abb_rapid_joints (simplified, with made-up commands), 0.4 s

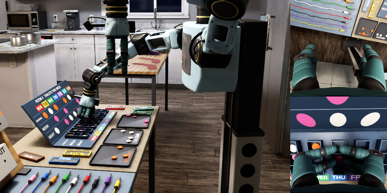R joints 79 49 -107 82 -104 56 -39, 550 -298 25, 20 -4 -98, -18 -98 0, 5, tips 19 -11 107, 19 10 107, -19 13 109, -19 -13 109. L joints 3 125 20 116 -49 93 -58, 358 312 400, 0 0 -100, 0 -100 0, 112, tips 19 66 131, 19 -66 131, -19 -66 131, -19 66 131. Torso joints 735. Base. Camera 318 1277 572, -3 -96 -26, -100 4 -1
T_ROB_R: MoveAbsJ [79.3,48.7,-107.4,82.1,-104.4,56.1,-38.8], v10, fine, tool0;
T_ROB_R: g_MoveTo 4.6;
T_ROB_R: Set_thumb [18.6,-11.0,107.3];
T_ROB_R: Set_index [18.6,9.8,106.8];
T_ROB_R: Set_middle [-18.6,13.3,108.6];
T_ROB_R: Set_ring [-18.6,-13.0,108.5];
T_ROB_L: MoveAbsJ [2.9,124.6,20.1,116.0,-49.1,92.7,-57.5], v10, fine, tool0;
T_ROB_L: g_MoveTo 111.7;
T_ROB_L: Set_thumb [18.6,66.1,131.0];
T_ROB_L: Set_index [18.6,-66.1,131.0];
T_ROB_L: Set_middle [-18.6,-66.1,131.0];
T_ROB_L: Set_ring [-18.6,66.1,131.0];
Set_torso [735.1];
Set_base [0.0,0.0,0.0];

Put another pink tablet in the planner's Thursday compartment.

T_ROB_R: MoveAbsJ [79.8,49.1,-107.2,82.9,-104.3,56.7,-38.8], v10, fine, tool0;
T_ROB_R: g_MoveTo 15.3;
T_ROB_R: Set_thumb [18.6,-15.7,109.5];
T_ROB_R: Set_index [18.6,15.7,109.0];
T_ROB_R: Set_middle [-18.6,16.3,109.5];
T_ROB_R: Set_ring [-18.6,-16.2,109.5];
